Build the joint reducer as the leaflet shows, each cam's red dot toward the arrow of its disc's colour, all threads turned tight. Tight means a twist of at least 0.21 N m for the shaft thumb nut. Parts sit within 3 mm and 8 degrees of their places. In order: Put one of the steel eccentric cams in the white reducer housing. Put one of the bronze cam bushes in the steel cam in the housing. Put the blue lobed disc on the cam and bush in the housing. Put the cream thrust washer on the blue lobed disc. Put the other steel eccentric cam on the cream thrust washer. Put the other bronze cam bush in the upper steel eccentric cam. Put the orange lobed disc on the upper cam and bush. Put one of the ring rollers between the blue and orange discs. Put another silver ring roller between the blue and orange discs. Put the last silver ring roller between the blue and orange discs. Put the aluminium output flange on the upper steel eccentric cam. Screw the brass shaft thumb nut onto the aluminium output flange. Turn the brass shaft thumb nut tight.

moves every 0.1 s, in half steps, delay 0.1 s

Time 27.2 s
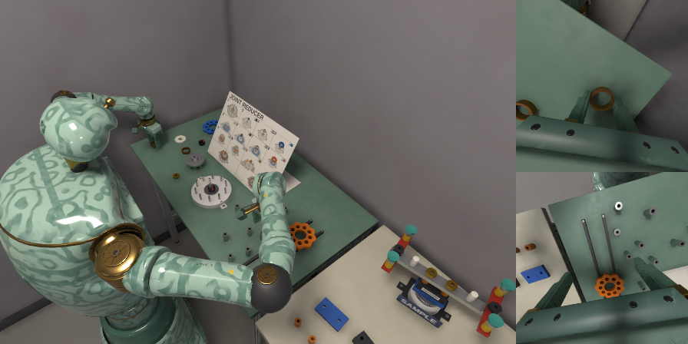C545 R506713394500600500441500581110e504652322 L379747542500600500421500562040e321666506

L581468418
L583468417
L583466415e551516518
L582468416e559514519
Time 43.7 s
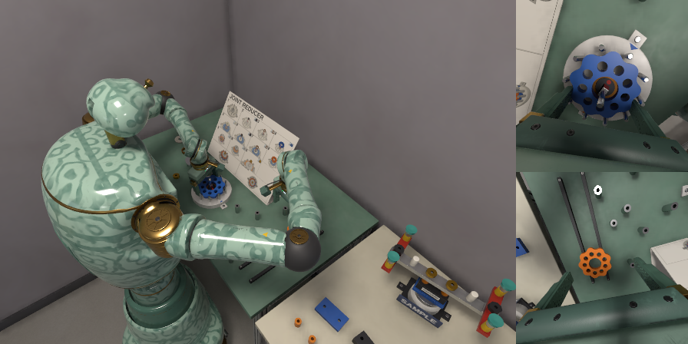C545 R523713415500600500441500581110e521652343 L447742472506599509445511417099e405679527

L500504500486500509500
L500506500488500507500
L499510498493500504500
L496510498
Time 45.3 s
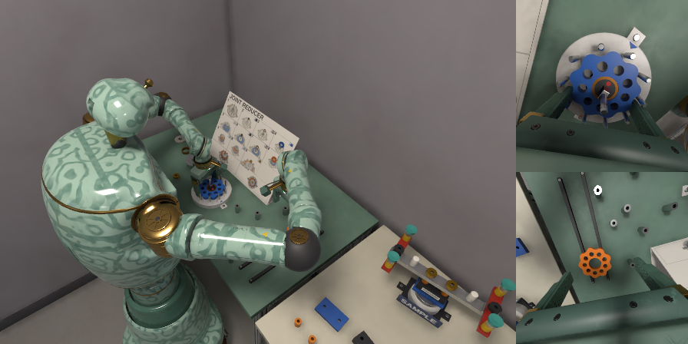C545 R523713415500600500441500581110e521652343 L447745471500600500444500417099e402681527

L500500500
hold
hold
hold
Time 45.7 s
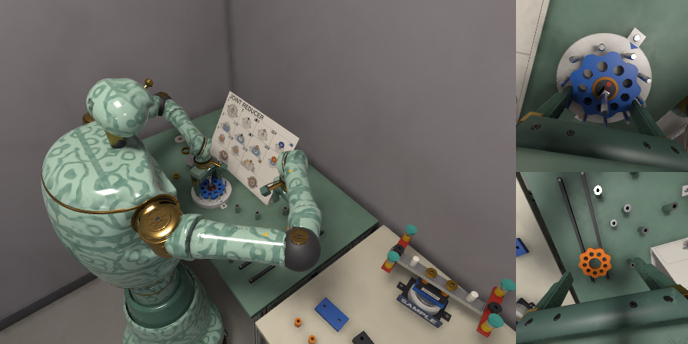C545 R523713415500600500441500581110e521652343 L447745471500600500444500417099e402681527

hold
hold
hold
hold
hold
L500500500500500500511
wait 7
L499488498
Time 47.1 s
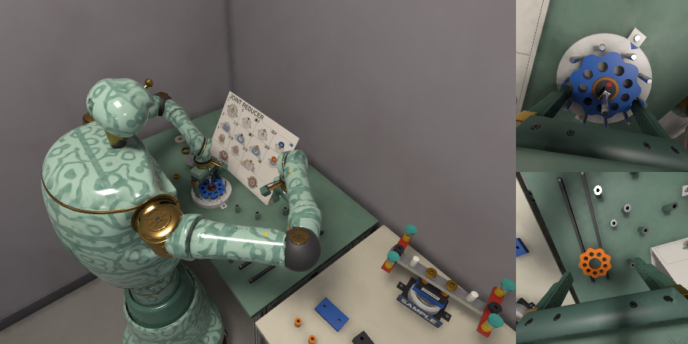C545 R523713415500600500441500581110e521652343 L447745472500600500444500417110e402682527

L499468498
L499442498
L500420500
L500420500
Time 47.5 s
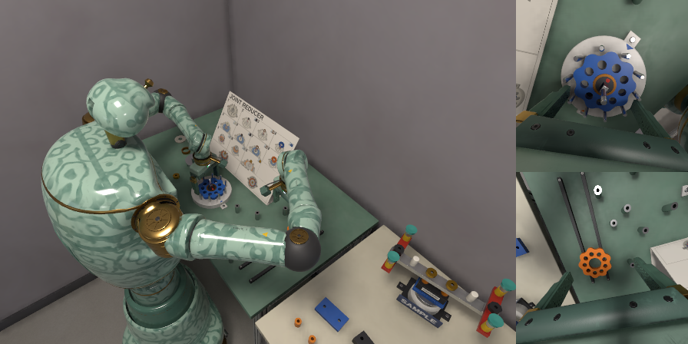C545 R523713415500600500441500581110e521652343 L447738471500600500444500417110e403677528

L499442498
L499464498
hold
hold
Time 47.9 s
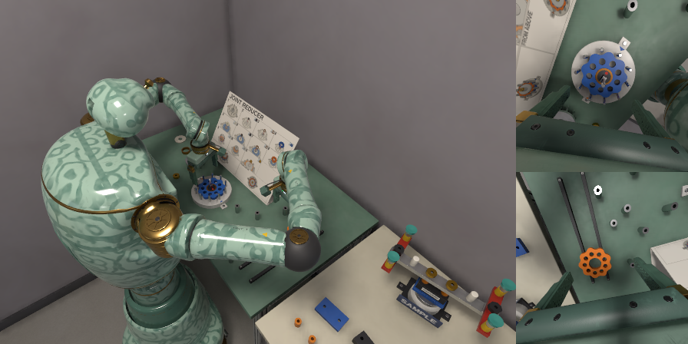C545 R523713415500600500441500581110e521652343 L447725471500600500444500417110e404666529

hold
hold
L498498501
B499494500
B498485501
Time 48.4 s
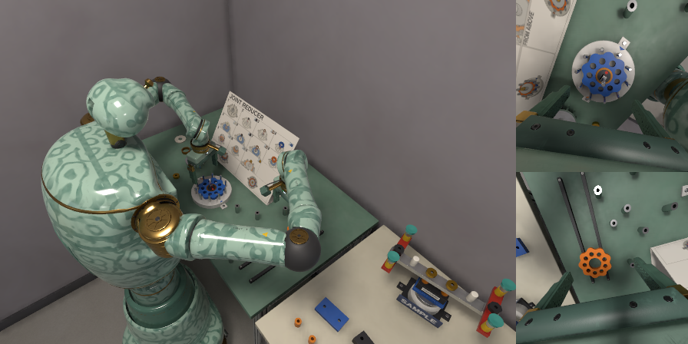C545 R523713415500600500441500581110e521652343 L447725471500600500444500417110e404666529

B497480502
B497483501
hold
hold
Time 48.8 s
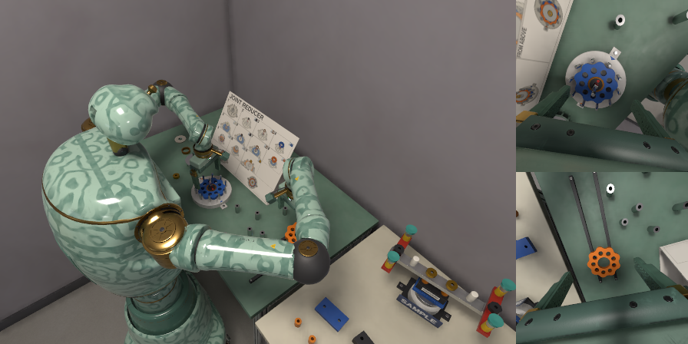C545 R527713408500600501441499581110e524652337 L451724464500600501444500417110e407666523

hold
hold
hold
hold
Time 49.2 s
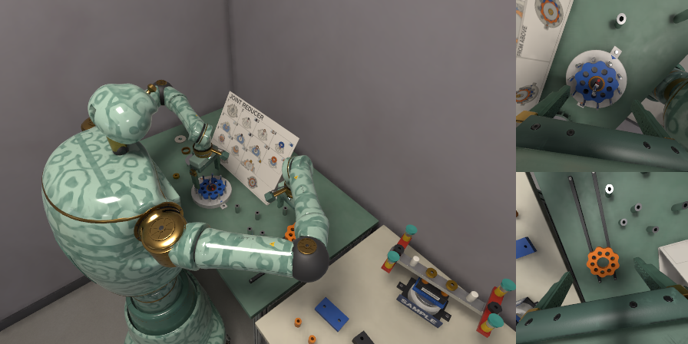C545 R527713409500600500441500581110e524652337 L450725465500600500444500417110e407666523

L498500501
hold
hold
L488502522500500500462
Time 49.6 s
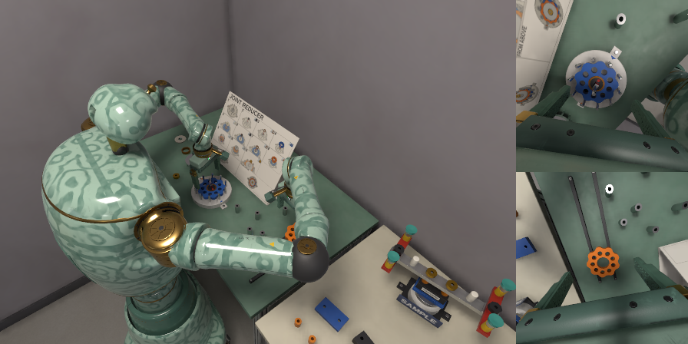C545 R527713409500600500441500581110e524652337 L450725465500600500444500417110e407666523

L474506549
L459512578
L450514597
L445516608
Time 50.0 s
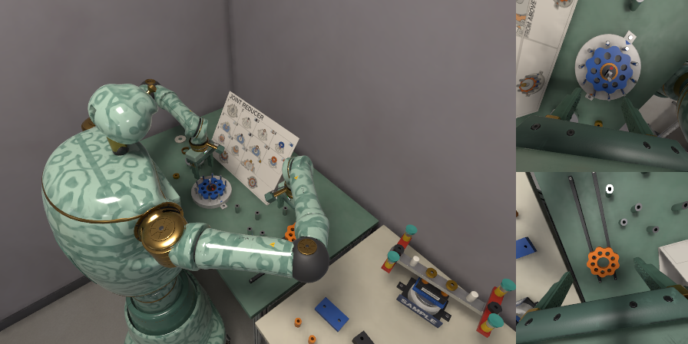C545 R527713409500600500441500581110e524652337 L444727478500600500444500417072e395667527

L443516609
L445516608
L445516608
L444516611
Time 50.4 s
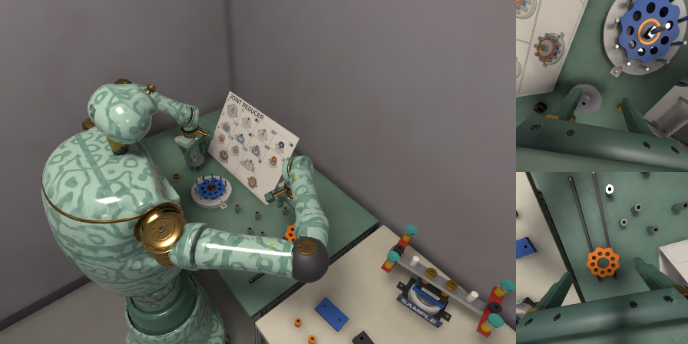C545 R527713409500600500441500581110e524652337 L432730501500600500444500417072e368668529

L445514608
L444514611
L445516608
L444516611
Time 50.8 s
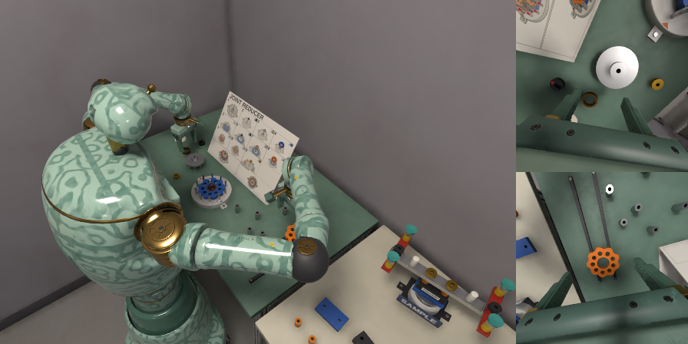C545 R526713409500600500441500581110e524652337 L421734525500600500444500417072e350666525

L445514608
L447514604
L452512594
L465510569
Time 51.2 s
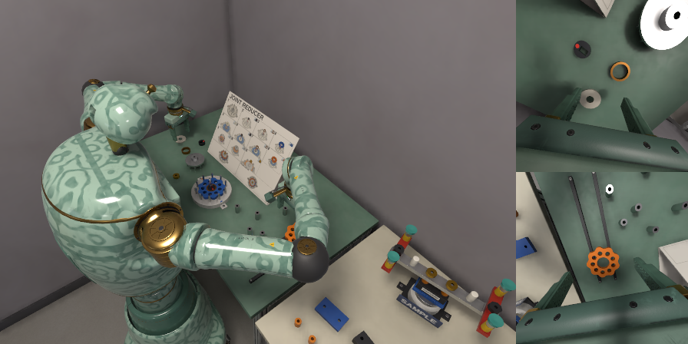C545 R526713409500600500441500581110e524652337 L409737548500600500444500417072e344664522

L480506543
L493506519
L499508506
L500506500501500502500
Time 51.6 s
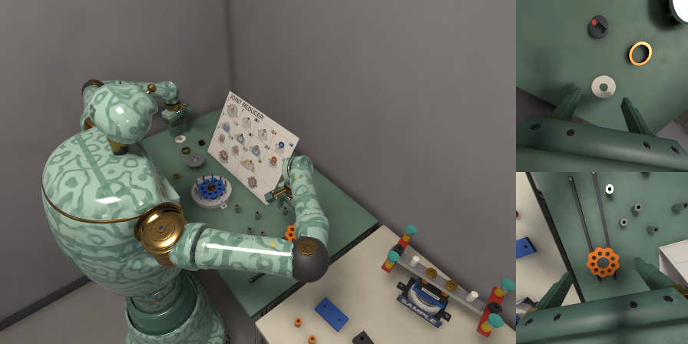C545 R527713409500600500441500581110e524652337 L405739556500600500444500417072e343665522

L501502497
hold
hold
hold
L499512498
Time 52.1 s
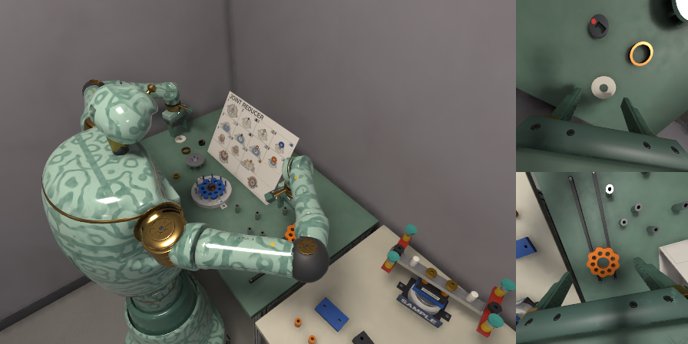C545 R527713409500600500441500581110e524652337 L405739556500600500445500417072e344665522

L500526496
L500542496
L500546496
L500538496
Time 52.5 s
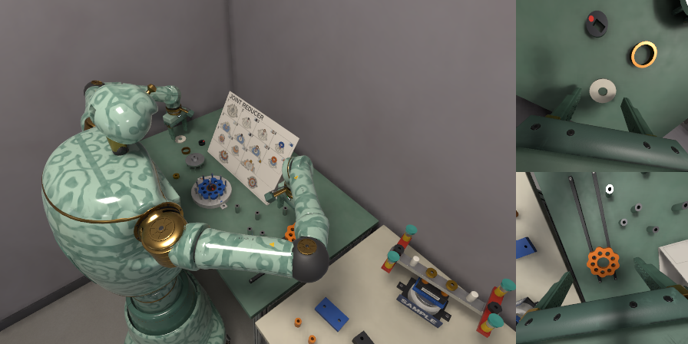C545 R526713409500600500441500581110e524652337 L405745556499600500444500417072e345666523

L501524497
hold
L499502498
hold
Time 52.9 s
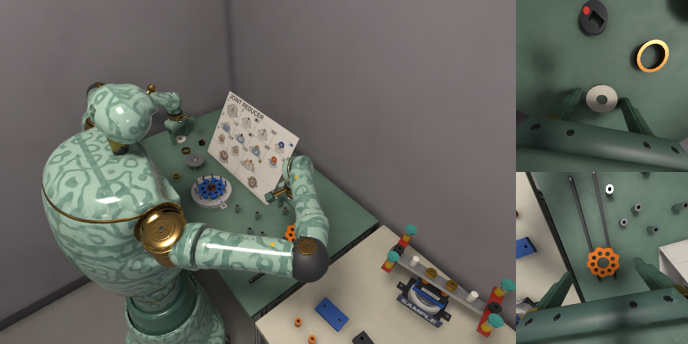C545 R527713409500600500441500581110e524652337 L405751555500600500444500417072e346668523

hold
L500500500500500500460
L500500500500500500460
L499500498500500500460
L497500499500500500490
